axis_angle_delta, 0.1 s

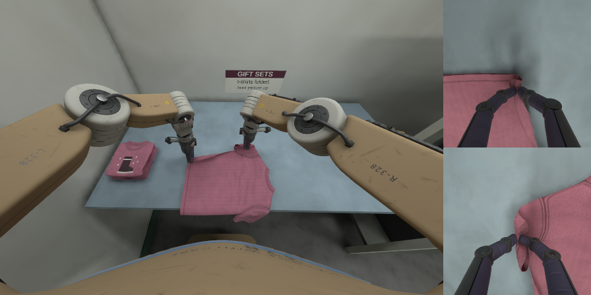R 552 -116 58, 21 0 -98, -98 0 -21, 0, tips 0 -6 146, 0 10 146. L 477 140 43, 0 0 -100, 100 0 0, 0, tips 0 8 146, 0 -8 147. Base. Head 0 52. Camera 94 0 621, 61 0 -79, 0 -100 0

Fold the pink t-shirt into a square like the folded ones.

right position: 0.0 0.0 0.0; thumb: 0.0 2.7 -1.7; index: 0.0 -3.7 -2.3
left position: 0.0 0.0 0.0; rotation: -0.12 -0.91 0.40 0.1; thumb: 0.0 -2.6 -1.6; index: 0.0 3.7 -2.6
base: 3.2 0.0 0.0
